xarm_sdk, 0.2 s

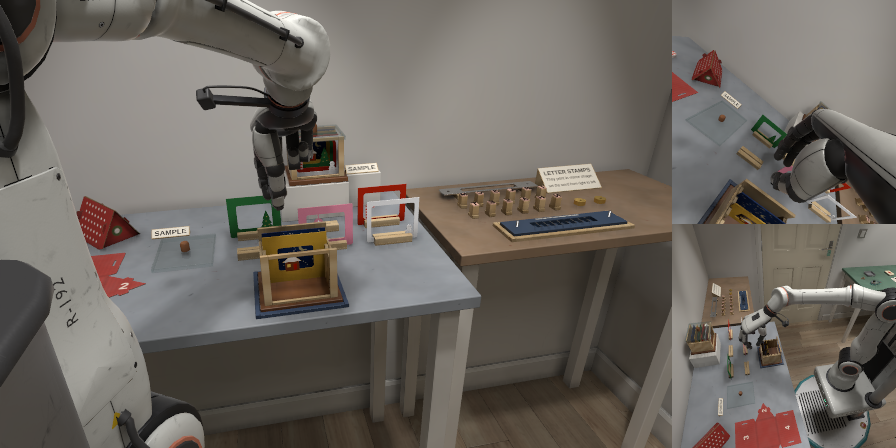R 540 -158 152, 6 -2 -100, 99 9 6, 19, tips 21 46 177, 34 87 178, 8 87 178, -14 58 92, -31 56 83. Base. Camera -224 -147 450, 89 -14 -43, -16 -99 -2
arm.set_servo_cartesian([539.8, -158.5, 151.6, 176.7, 1.3, 95.4])
arm.set_gripper_position(121)
arm.move_thumb(21.4, 46.1, 176.8)
arm.move_index(33.6, 86.7, 177.8)
arm.move_middle(8.5, 86.9, 177.8)
arm.move_ring(-14.0, 57.6, 92.3)
arm.move_little(-30.8, 56.0, 83.1)
base.move(0.0, 0.0, 0.0)

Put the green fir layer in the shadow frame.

arm.set_servo_cartesian([586.9, -142.3, 150.8, 176.6, 0.8, 93.9])
arm.set_gripper_position(119)
arm.move_thumb(21.4, 45.7, 176.4)
arm.move_index(34.1, 86.5, 177.7)
arm.move_middle(8.5, 87.0, 177.8)
arm.move_ring(-14.0, 57.1, 93.3)
arm.move_little(-30.6, 56.0, 84.0)
